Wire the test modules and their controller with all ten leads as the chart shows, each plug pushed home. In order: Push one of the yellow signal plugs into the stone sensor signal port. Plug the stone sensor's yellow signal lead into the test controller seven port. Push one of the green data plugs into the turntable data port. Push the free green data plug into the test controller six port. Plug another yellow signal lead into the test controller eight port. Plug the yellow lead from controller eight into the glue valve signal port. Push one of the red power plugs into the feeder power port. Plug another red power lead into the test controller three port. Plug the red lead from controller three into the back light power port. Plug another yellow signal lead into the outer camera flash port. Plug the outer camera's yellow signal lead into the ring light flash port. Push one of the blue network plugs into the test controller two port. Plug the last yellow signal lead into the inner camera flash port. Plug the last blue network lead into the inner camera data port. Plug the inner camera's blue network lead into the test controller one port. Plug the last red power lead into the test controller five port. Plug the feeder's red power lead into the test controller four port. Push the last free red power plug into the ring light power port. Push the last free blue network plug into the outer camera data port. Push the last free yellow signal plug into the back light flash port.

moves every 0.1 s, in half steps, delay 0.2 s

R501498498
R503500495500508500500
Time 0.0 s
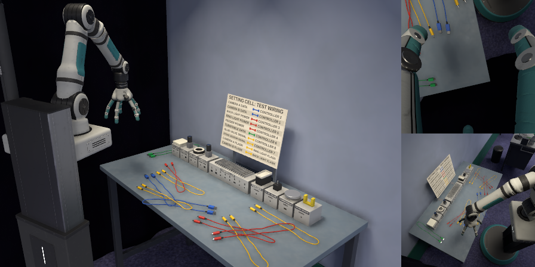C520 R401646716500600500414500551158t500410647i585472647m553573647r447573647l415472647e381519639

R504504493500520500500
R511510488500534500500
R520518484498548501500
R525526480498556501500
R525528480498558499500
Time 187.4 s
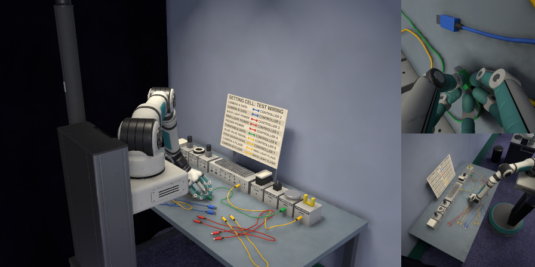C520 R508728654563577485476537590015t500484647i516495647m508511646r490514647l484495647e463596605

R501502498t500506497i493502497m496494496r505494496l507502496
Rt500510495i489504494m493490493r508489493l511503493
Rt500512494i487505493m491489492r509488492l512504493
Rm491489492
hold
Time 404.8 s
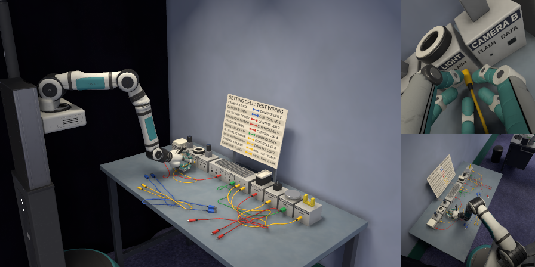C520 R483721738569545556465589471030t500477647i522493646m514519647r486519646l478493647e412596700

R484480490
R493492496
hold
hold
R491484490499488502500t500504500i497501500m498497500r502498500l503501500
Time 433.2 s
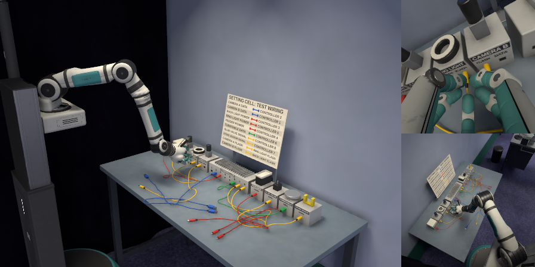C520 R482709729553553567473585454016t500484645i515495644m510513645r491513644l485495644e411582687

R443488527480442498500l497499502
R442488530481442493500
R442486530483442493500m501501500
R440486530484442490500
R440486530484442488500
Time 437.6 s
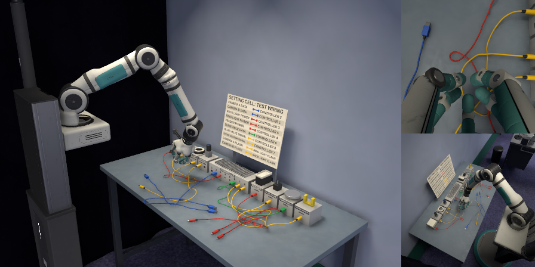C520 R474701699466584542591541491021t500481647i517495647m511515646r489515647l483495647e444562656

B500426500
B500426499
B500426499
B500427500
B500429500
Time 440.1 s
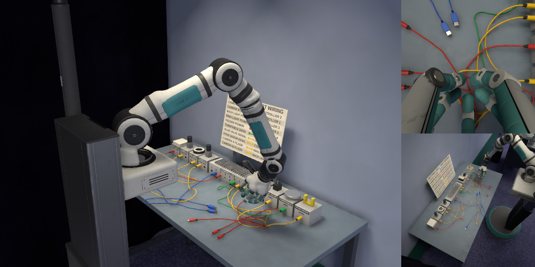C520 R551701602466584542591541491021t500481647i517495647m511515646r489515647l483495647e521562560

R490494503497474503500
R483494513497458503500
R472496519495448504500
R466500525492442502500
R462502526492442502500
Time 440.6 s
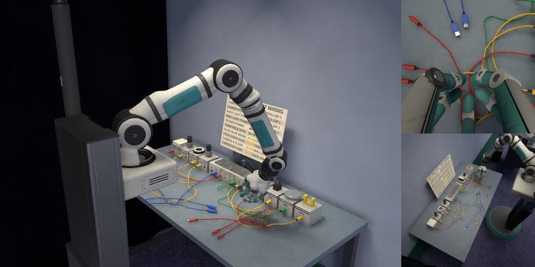C520 R549700603458584534590542506021t500481647i517495647m511515646r489515647l483495647e521564563

R461502529492442502500
R459502529492442502500
R459502531492442500500
R457504532491442498500
R455506532491442498500
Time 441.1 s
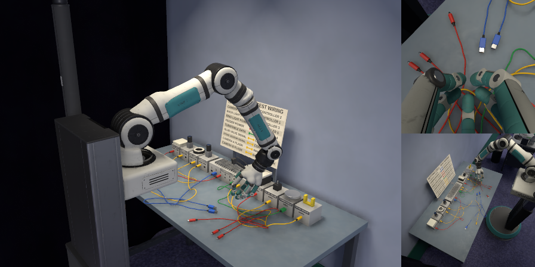C520 R539701610446584502574546549021t500481647i517495647m511515646r489515647l482495647e517569577

R455506530491442498500
R455506530493442498500
R455508530493442496500
R455508530494442495500
R455508530494442495500
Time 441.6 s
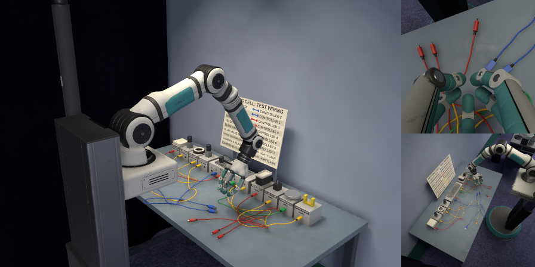C520 R528703618456584468540550577021t500481647i517495647m511515646r489515647l483495647e507572593

R455508530494442493500
R455508530496442493500
R454508528496442493500
R456508528496442493500
R456510526498442492500
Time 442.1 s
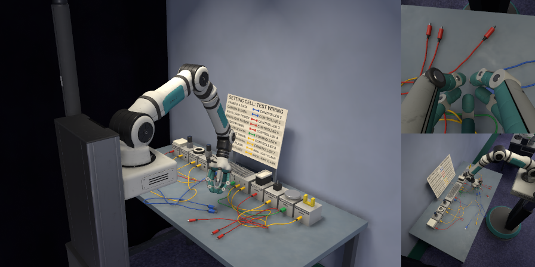C520 R517706626484583446498554584021t500481647i517495647m511515646r489515647l482495647e492573607

R456512526500442492500
R457512525500442492500
R459510523500442492500
R461512522502442491500
R464514519502442491500
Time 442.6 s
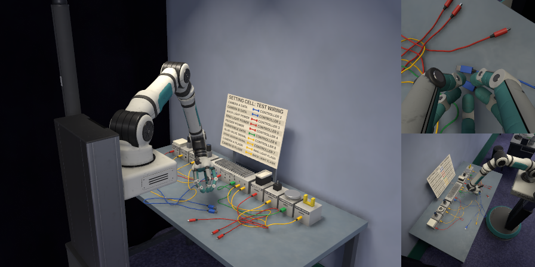C520 R507709634520581445459558571021t500481647i517495647m511515646r489515647l482495647e475572615

R469516516502442493500
R474516512504444493500
R483514507505454494500
R492510502503468497500
R499504498502484499500
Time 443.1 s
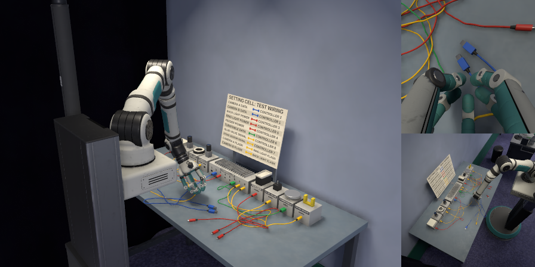C520 R499713640550579466433561542021t500481647i517495647m511515646r489515647l482495647e460571619

hold
hold
hold
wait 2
R503498495
hold
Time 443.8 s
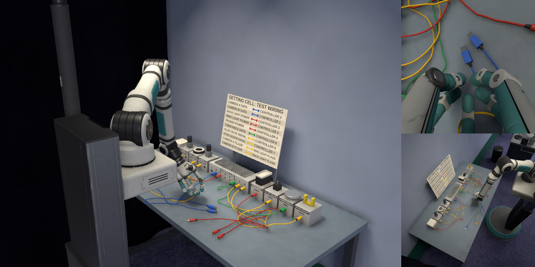C520 R498715641556579475428561532021t500481647i517495647m511515646r489515647l482495647e457570619

hold
hold
R519518486501506498500t500498500i502499500m501501500r499501500l498499500
R538538474501512498500
R549550469500516500500
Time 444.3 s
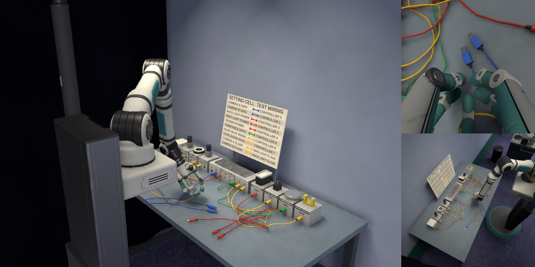C520 R499715640556579475428561532021t500481647i517495647m511515646r489515647l482495647e458570619

R546548472501514502500r499501500
R530538481500508500500
R512524490
R501512496
R501506496
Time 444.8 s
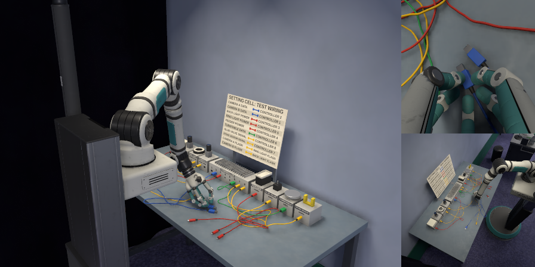C520 R509727634553579468432562540024t500480647i519494647m512516646r488516647l481494647e467581620

R501506496m501503501r500503501
Rm501504502r500504502
Rt500502500i498501500m500503502r500503502l502501500
Rt500505500i495502500m498500502r502500502l505502500
Rt500505500
Rt500505500i494502500m497499502r503499502l505502500
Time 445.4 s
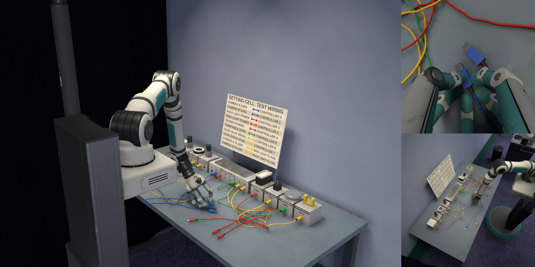C520 R509728634553579469432562540019t500481647i519494647m511512645r489512645l481494647e467582621

Rt500505500i494502500m497499501r503499501l505502500
Rt500501499i498501499m499501500r501501500l502500499
Rt500505498i492503496m495497497r505496497l508502496
Rt500506497i490503494m494494496r506494496l510503495
hold
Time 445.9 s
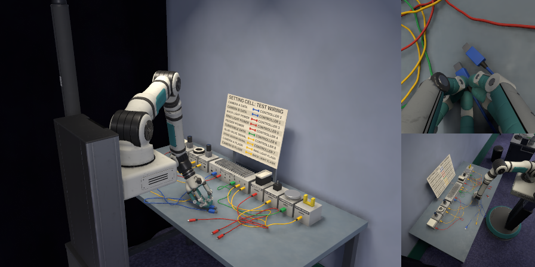C520 R509728634553579469432562540009t500487646i513496647m509509646r491509646l486495647e467583621

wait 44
R501502496
hold
hold
R501500496
R501496496
R501492496
R501484498
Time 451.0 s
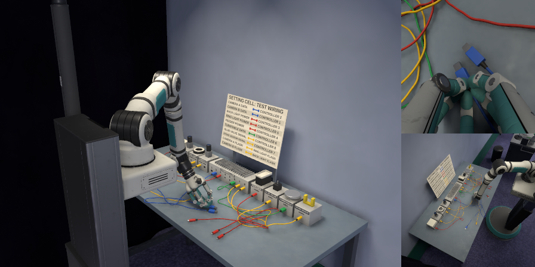C520 R509728634553578469432562540006t500490645i512495647m508508646r492508646l488495647e467583621

R499474498
R499462496t500504498i491503495m495495496r505495496l508503495
R499450498t500498501i500501500m499501501r501501501l501501500
R499438498t500502499i495502497m496497498r504497498l506502497
R499436498t500506497i489504494m493492494r507492494l511504493
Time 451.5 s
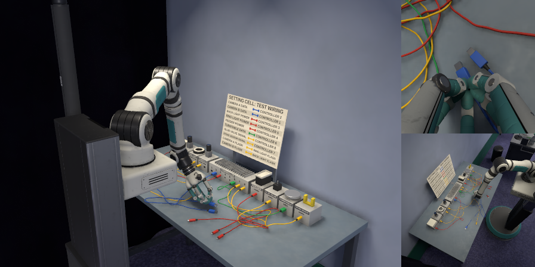C520 R509722634553579469432562540004t500490645i511496646m507508646r493508646l489496646e467578620

R499458496t500508495i486505491m491489491r509489491l515505491
Rm491490492
R501498498i487504492r509490492
hold
hold
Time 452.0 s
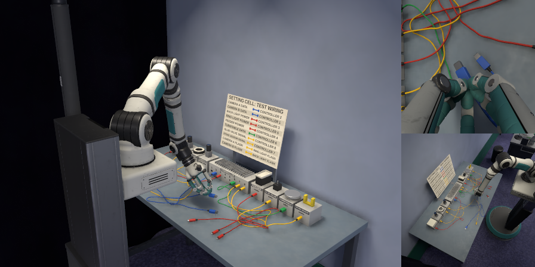C520 R509712634553579469432562540003t500491644i510497646m507508646r493508646l490497646e466568616

hold
R499522498
R499548498
R499562496
R501558498
R501542498
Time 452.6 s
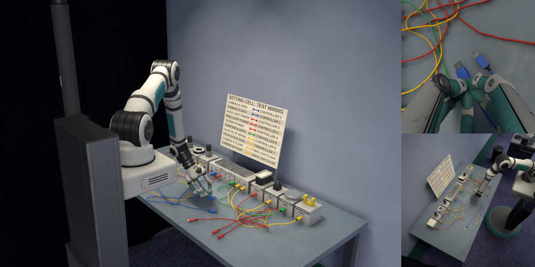C520 R509717634553579468432562540003t500491644i510497646m507508646r493508646l490497646e466573618

R499526496t500506497l513504492
Rt500502498i492503495m494494495r506494495l508503494
R499502498t500496501i501500499m500502499r500502499l499500499
Rt500491502i507498501m503507501r497507501l493498501
Rt500492502m504507501r496507501
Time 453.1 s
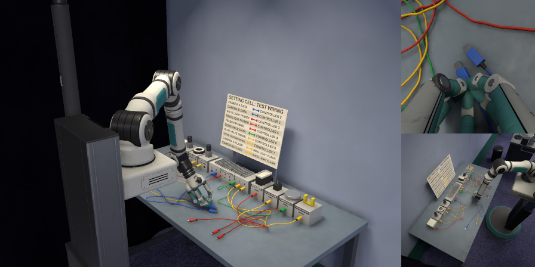C520 R509727634553578468432562540004t500491645i510496646m507508646r493508646l490496646e467582621

hold
hold
R499498496
R499496496i501500500
R499480498
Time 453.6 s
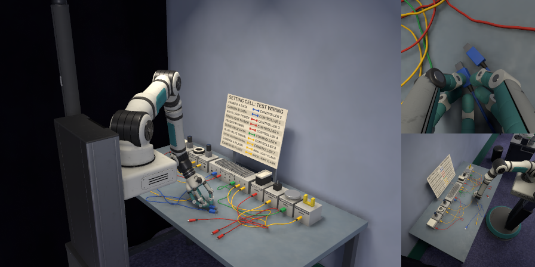C520 R509727634553579468432562540019t500482647i517494647m510514646r490514646l483494647e467582621

R498462501
R486460508
R474468518
R468474524
R468474526
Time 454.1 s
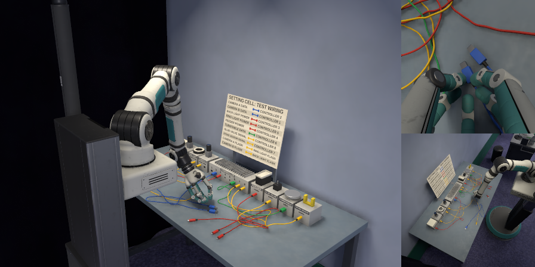C520 R507721635553579469432562540021t500482647i518494647m511515647r489515646l483494647e466577620

R468474526
R470476524
R481484514
hold
hold
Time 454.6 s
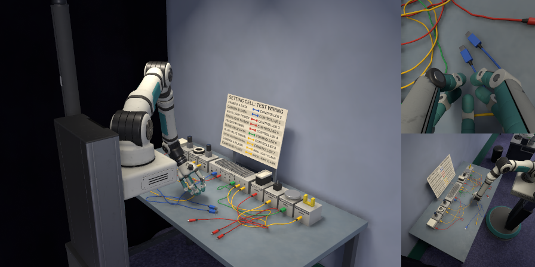C520 R499715643553579469432562540021t500482647i518494647m511515647r489515646l483494647e459573620

hold
R494488500
R490482503
R496492499
R506510492
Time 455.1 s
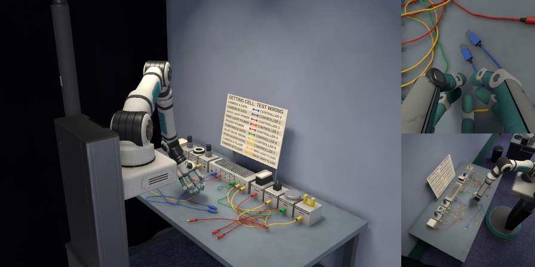C520 R498713643553579469432562540021t500482647i518494647m511515647r489515646l483494647e458572620

R508512493
hold
hold
R499498496
R502502493t500498500i501499500m501501500r499501500l498500500
R519520480498502494500i502499500
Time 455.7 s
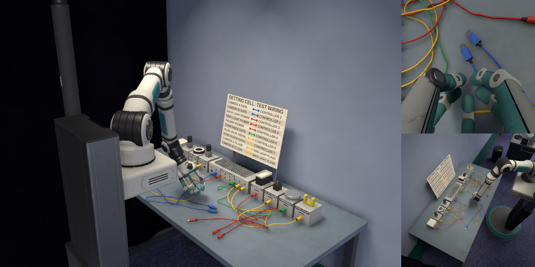C520 R499715643553579468432562540021t500482647i518494647m511515647r489515646l483494647e459573620

R538540466495502491500l498499500
R548550457493500490500i501500500
R544548460495500489500
R529538470497500490500
R511526486499500496500
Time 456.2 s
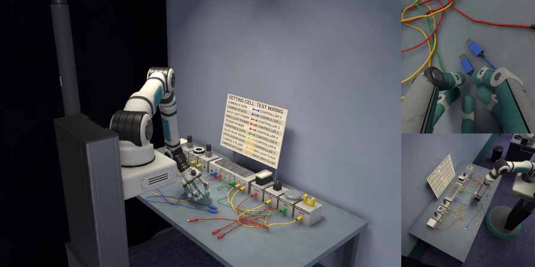C520 R505722637557575465436567538024t500480647i519494647m512516647r488516646l481494647e462580621

R503514495
R501508496m500503501r500503501
R501506496
Rt500502500i498501500m499504502r501504502l503501500
Rt500505500i495502500m497501502r502501502l506502500
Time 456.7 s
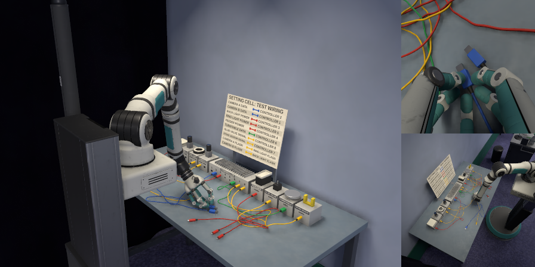C520 R509728634559572464438569537019t500480647i519494647m512512645r489512645l481494647e464587622

R501506496t500505500m497501502r502501502
Rt500505500i495502500m497500502r503500502l506502499
Rt500505500i494502500m497500502r503500502l505502499
Rt500502500i497501499m499502501r501502501
Rt500505498i492503496m495498498r504498498l509504496
Rt500506496i490504494m494496496r506496496l511504494
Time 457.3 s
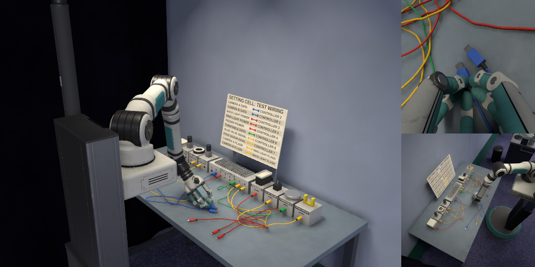C520 R509728634559572464438569537008t500487647i514495648m509508646r491508646l487495647e464587622

Rt500506497m494496497r506496497
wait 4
Rt500499501i500501500m500503501r500503501l501501500
R501502496t500501499i495502497m497499499r503499499l505502497
Rt500504498i491503495m495496497r505496497l509504495
Rt500505497m494496497
hold
R501500496
R501498496
R501492496
R501484496
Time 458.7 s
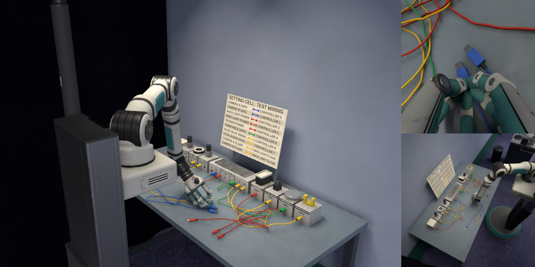C520 R509729634560572464439570537004t500491645i512495647m508507646r492507645l488496647e464588622

R499474496
R499460498
R499450498
R499440498
R499436498
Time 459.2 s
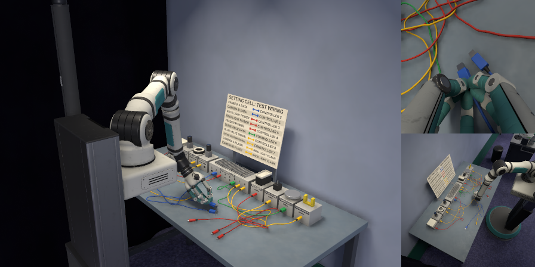C520 R509722634559572464438569537004t500491645i511496646m507508646r492508646l489496647e464583621

R499456498
hold
hold
hold
hold
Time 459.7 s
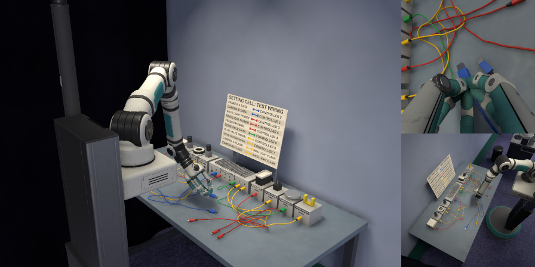C520 R509712634559572464438569537004t500491645i511496646m507508646r492508646l489496647e464572619

R495488512499488498500
R488478531499474498500
R477476561499464498500
R469478584499458496500
R467484598499456496500
